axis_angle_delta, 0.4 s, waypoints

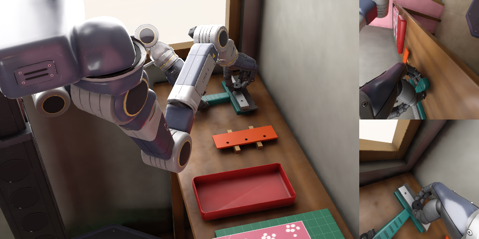R 507 95 849, 0 0 -100, 97 24 0, 21, tips 16 29 124, 24 65 126, 6 64 125, -10 40 59, -21 40 53. L 398 115 822, 64 2 -76, 10 99 11, 26, tips 15 -26 124, 24 -67 125, 5 -67 125, -10 -43 56, -22 -42 51. Base. Camera -40 -807 1638, 28 70 -66, 92 -40 -3

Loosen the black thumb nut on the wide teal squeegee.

right position: 0.1 0.0 0.0; rotation: 0.00 0.00 1.00 44.7; gripper: 0.6; thumb: 0.1 2.6 -0.9; index: -0.2 -1.3 -0.4; middle: 0.0 -1.2 -0.5; ring: 0.0 0.1 -0.2; little: 0.0 0.1 -0.2
left position: 0.0 0.0 0.0; rotation: 0.60 -0.65 -0.47 0.1; gripper: 1.2; thumb: 0.1 -3.3 -1.3; index: -0.3 1.9 -0.6; middle: 0.0 1.7 -0.7; ring: 0.0 0.1 0.0; little: 0.1 0.1 0.0
base: 0.0 0.0 0.0
